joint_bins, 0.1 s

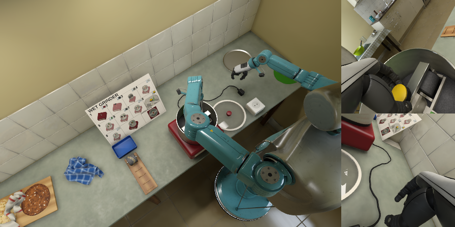R joints 38 29 -32 70 60 -59 -35, 550 -233 137, 0 0 -100, 71 70 0, 20, tips 15 23 124, 15 71 126, 6 43 75. L joints 85 15 -106 58 105 -106 -161, 450 185 223, 0 0 -100, 91 -41 0, 33, tips 16 -23 124, 21 -71 125, 4 -71 125. Torso joints 454. Base. Camera 89 522 1289, 40 -21 -89, -57 -82 -7

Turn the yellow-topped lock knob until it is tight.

128 128 128 128 128 128 128 52 128 128 128 128 128 128 128 128 128 128 128 128 128 128 128 128 49 127 136 131 129 123 130 128 126 128 128 128 128 128
